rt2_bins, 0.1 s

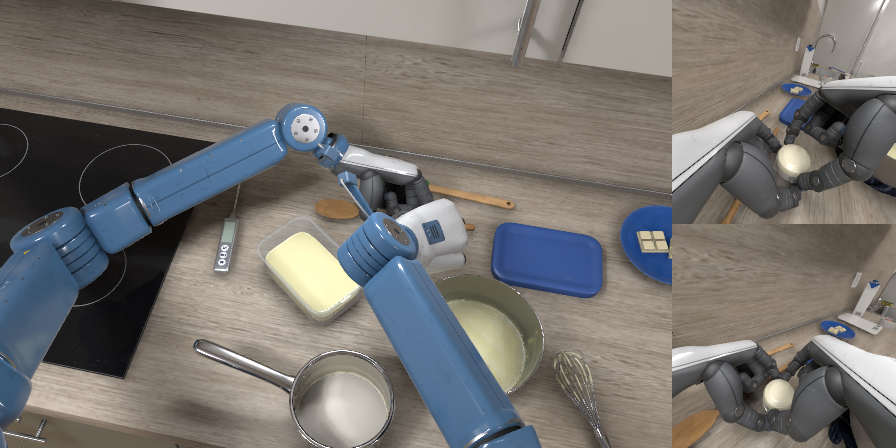R 773 382 61, 11 42 -90, 98 -20 2, 34, tips 21 30 176, 23 106 178, 9 64 89, -15 61 79, -31 59 72. L 778 398 22, -12 -68 -72, -99 16 2, 34, tips 21 -29 177, 21 -105 178, 9 -64 89, -15 -61 79, -31 -59 72. Camera 309 -102 1056, 30 48 -82, 84 -54 0

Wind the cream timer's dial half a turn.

0 128 128 128 128 128 128 220 129 128 129 128 128 128 128 128 128 128 128 128 128 128 128 128 128 128 128 128 128 219 128 128 128 128 128 128 128 128 128 128 128 128 128 128 128
